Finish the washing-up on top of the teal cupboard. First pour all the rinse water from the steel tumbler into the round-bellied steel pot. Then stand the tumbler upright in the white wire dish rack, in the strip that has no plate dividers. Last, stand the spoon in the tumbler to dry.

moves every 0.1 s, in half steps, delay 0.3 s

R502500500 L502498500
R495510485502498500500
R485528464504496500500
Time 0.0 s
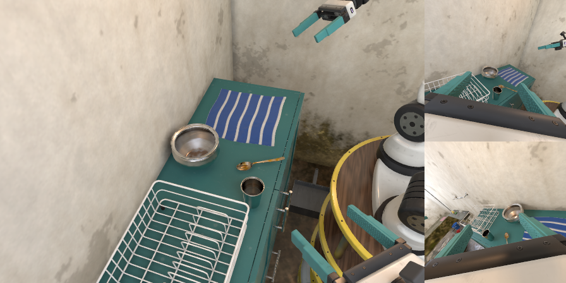C548 R567637485419536454465532588110e656578443 L543632323459529586591508541110e639587314

R477544444506494499500
R471554431508490499500
R467558426510488499500
R467562424512488497500
R469562425514486497500
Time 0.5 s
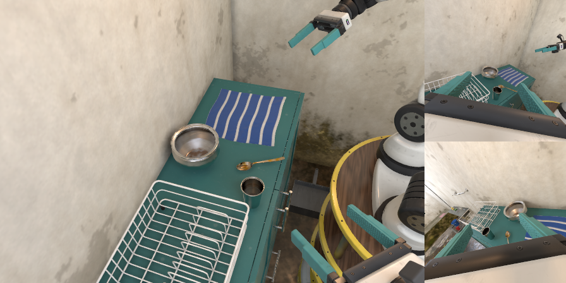C548 R563644476421538452461529587110e657578442 L543632323459529586591508541110e639587314

R469562425514484497500
R469562425514484497500
R469562425514484497500
R469562427514484497500
R469562427516484498500 L504500500
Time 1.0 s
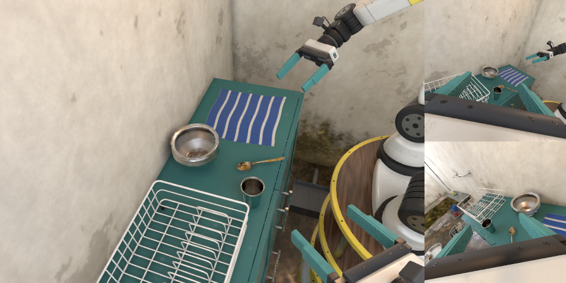C548 R553662455428545447450520584110e654578443 L543632323459529586591508541110e639587314

R469562427516484498500
R469562429514484497500
R467564430514486499500
R467566432514486499500
R466568434512488497500
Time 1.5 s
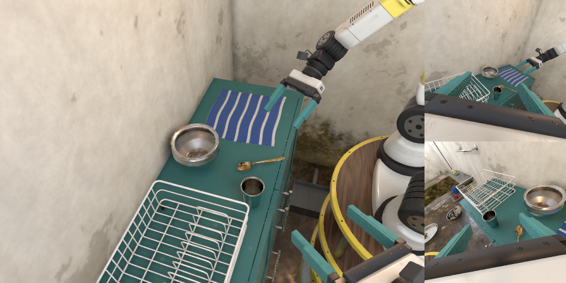C548 R543679435438555443437509577110e644579449 L543632323459529586591508541110e639587314

R466568436510490499500
R468564441510490499500
R471560451508492499500
R474552461504496500500
R479544472
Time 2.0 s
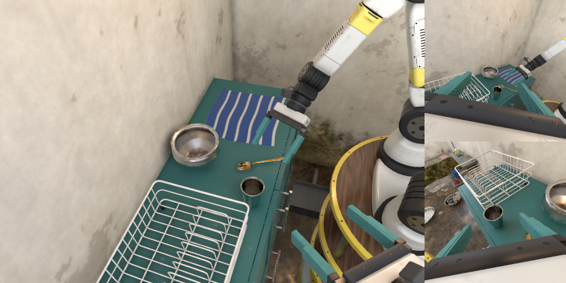C548 R533699416447562443428502569110e625585456 L543632323459529586591508541110e639587314

R487528485
R496510496
hold
hold
hold
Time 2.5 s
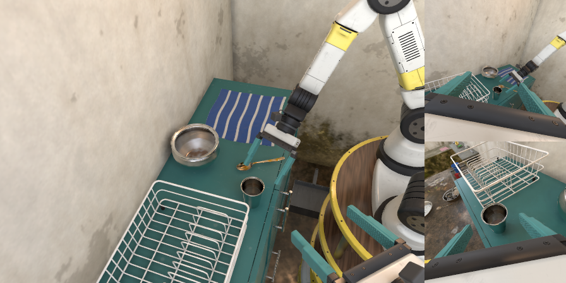C548 R527710407449564443426500567110e608592459 L543632323459529586591507541110e639587314

hold
hold
R502496502
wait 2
R502502498
R491518487
R480536476
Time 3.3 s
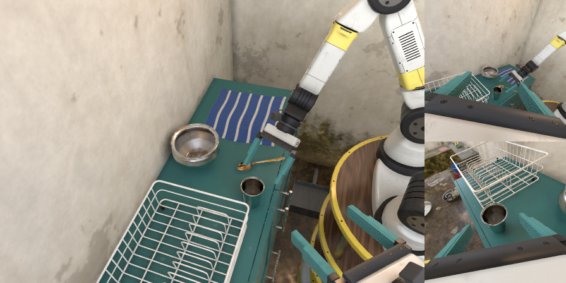C548 R527710408448564443426500567110e608592459 L543632323459529586591507541110e639587314

R475544471
R475544469
R479540472 L504498500
R480534476500500500494
R486528482
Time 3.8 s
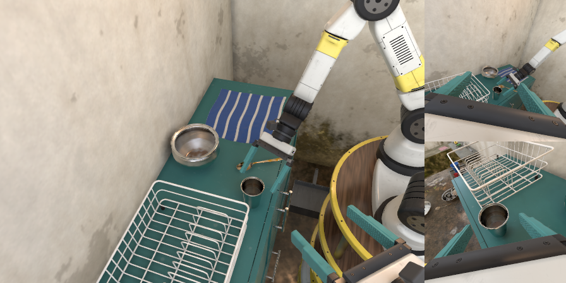C548 R523717403449564443426500567110e599597459 L543632323459529586591507541110e639587314

R489520489
R497510494
hold
hold
R502498502500500502460
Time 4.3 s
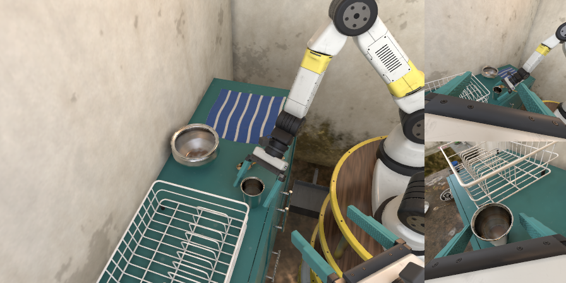C548 R518726397449564443426501567110e588604456 L543632323459529586591507541110e639587314

R502498500500500502460
R502498500500500500460
R502498500500500500460
R504498502500500500490
R504498500500500500490
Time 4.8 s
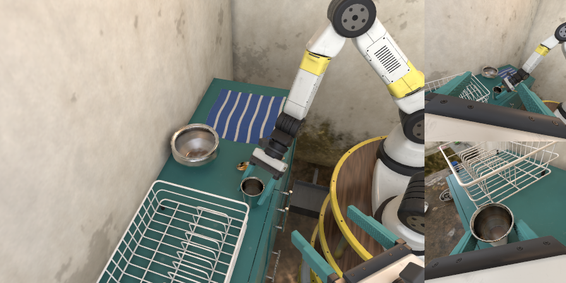C548 R517727397448564443426500567065e587604455 L543632323459529586591507541110e639587314

R502498500500500500490
hold
hold
hold
hold
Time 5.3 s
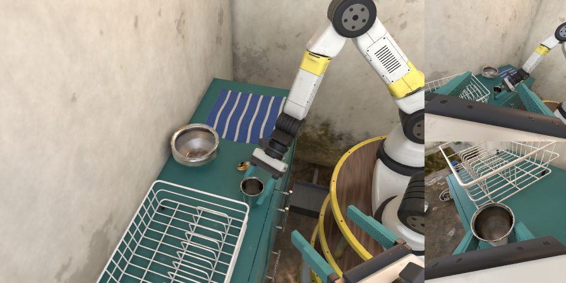C548 R517727397449564443426500567064e587604455 L543632323459529586591507541110e639587314

R495478508500502500500
R488454515500504500500e533478515
R480432520500512500500e547466511
R471422527500520502500
R464420535500526502500
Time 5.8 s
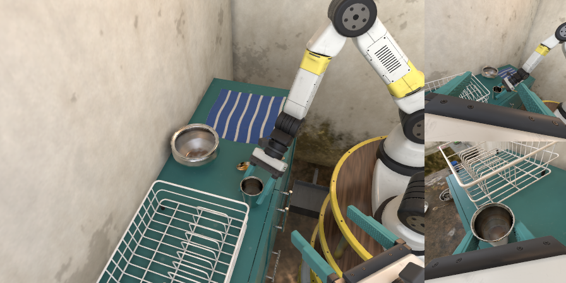C548 R517725397448564444426500568064e588603455 L543632323459529586591507541110e639587314

R456424542500530500500
R449436547498532500500
R447448549496534498500
R453462544491532493500
R460476536485528490500
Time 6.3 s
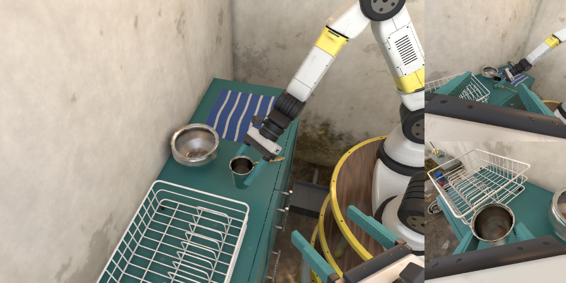C548 R508705405438565455441500581064e602593454 L543632323459529586591507541110e639587314

R467486533481524488500
R469490529479524488500
R467490533479524488500
R467492533481522486500
R462492538485520488500
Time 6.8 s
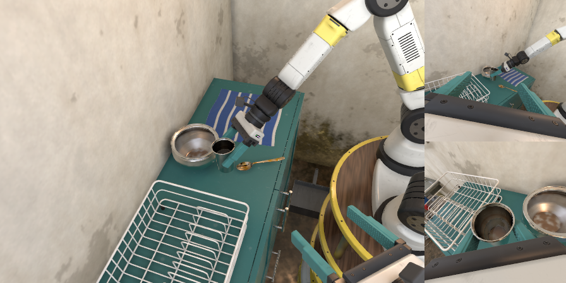C548 R495697416433566466466513593064e604594459 L543632323459529586591507541110e639587314

R462494536489518491500
R465494531493514493500
R471494527496510496500
R484496519
hold
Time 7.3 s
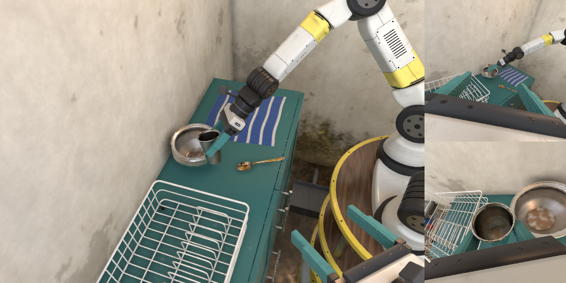C548 R483695426434569470490531594064e599608478 L543632323459529586591507541110e639587314

hold
hold
hold
hold
R504498498
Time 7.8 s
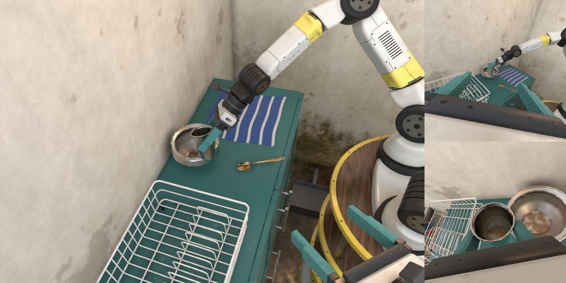C548 R480695429434570472494532594064e598609479 L543632323459529586591507541110e639587314

hold
hold
R502498500
hold
R502498500498500498500
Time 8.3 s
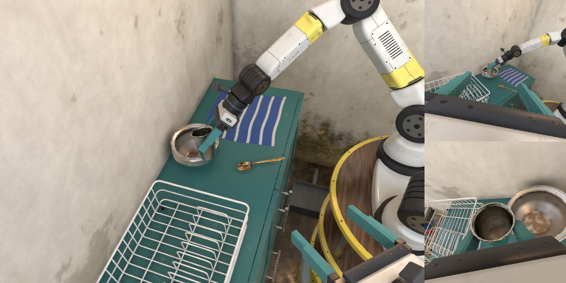C548 R480695429434570472493532594064e598609479 L543632323459529586591507541110e639587314

R498498504491504493500
R491500509479510490500
R489500507471512487500
R489500505467510487500
R492502501467510487500
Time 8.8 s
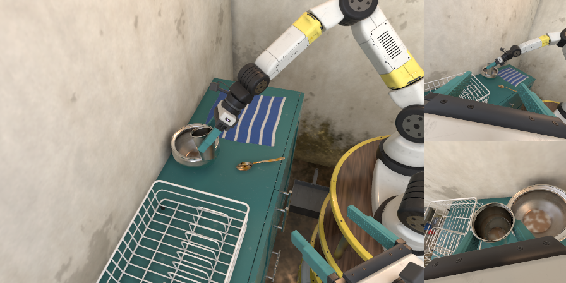C548 R480695429436571471496535594064e598611481 L543632323459529586591507541110e639587314

R494502499467512489500
R494500497467512489500
R494500497467512491500
R494500499469512491500
R494498501471510491500
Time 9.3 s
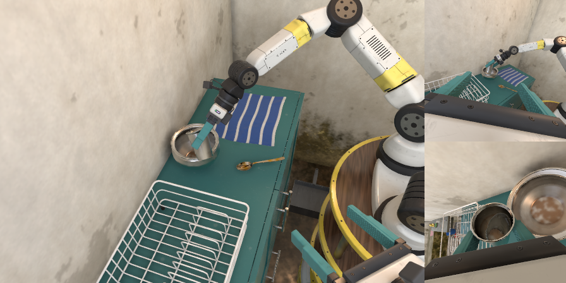C548 R476696430441568457511561579064e595626493 L543632323459529586591507541110e639587314

R494498503471510493500e497560530
R494498503472510495500e499562528
R495498506472510495500e501562526
R495496506472508495500e502564524
R495496508472508495500e502562522
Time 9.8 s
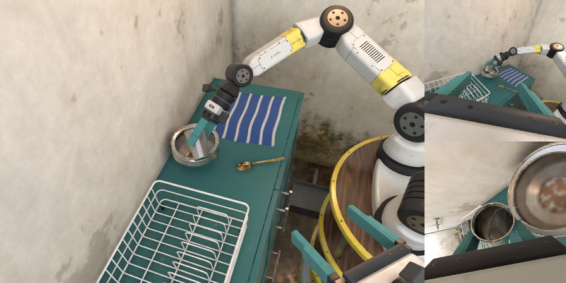C548 R474697430441558444525579556064e594640501 L543632323459529586591507541110e639587314

R495494508472510495500e504558519
R495494510472510497500e506562519
R495494510472508497500e506568517
R495494510472508497500e507564515
R495494512472510497500e507560511
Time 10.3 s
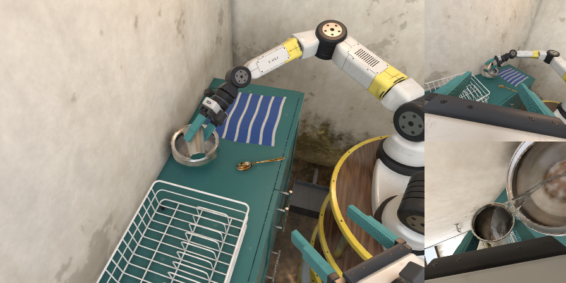C548 R472696432438546436533589531064e596656507 L543632323459529586591507541110e639587314

R497492512472510497500e509566511
R497492514472510499500e511572509
R496492518472510499500e512570505
R496492520472510499500e512564503
R498494518476508502500e510556501
